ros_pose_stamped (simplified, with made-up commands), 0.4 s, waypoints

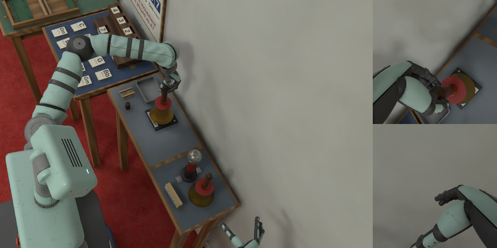R 543 -250 372, 20 93 -31, 98 -20 6, 81, tips 13 -10 103, 18 89 104, 3 90 105. L 546 357 205, -45 -2 -89, -89 -5 45, 26, tips 14 -21 104, 18 -59 105, 3 -59 105. Base. Camera 167 -432 1416, 28 44 -85, 92 -36 12
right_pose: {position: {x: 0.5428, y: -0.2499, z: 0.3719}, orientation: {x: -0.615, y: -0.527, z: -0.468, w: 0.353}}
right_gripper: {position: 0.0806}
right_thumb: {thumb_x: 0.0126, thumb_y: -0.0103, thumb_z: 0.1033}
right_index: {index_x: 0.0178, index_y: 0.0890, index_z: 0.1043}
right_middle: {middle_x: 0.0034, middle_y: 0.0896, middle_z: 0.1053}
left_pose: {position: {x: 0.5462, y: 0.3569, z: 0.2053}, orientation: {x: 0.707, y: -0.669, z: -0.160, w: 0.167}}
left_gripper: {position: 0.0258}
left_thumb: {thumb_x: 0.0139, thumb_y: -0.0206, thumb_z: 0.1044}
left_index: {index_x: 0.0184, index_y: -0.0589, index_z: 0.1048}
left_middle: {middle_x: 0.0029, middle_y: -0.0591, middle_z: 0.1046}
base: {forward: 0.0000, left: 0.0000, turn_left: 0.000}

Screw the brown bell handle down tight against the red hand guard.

right_pose: {position: {x: 0.5424, y: -0.2501, z: 0.3720}, orientation: {x: -0.615, y: -0.527, z: -0.468, w: 0.353}}
left_pose: {position: {x: 0.5453, y: 0.3556, z: 0.2057}, orientation: {x: 0.318, y: -0.918, z: -0.222, w: 0.076}}
left_gripper: {position: 0.0111}
left_thumb: {thumb_x: 0.0138, thumb_y: -0.0354, thumb_z: 0.1004}
left_index: {index_x: 0.0177, index_y: -0.0495, index_z: 0.1027}
left_middle: {middle_x: 0.0034, middle_y: -0.0541, middle_z: 0.1029}
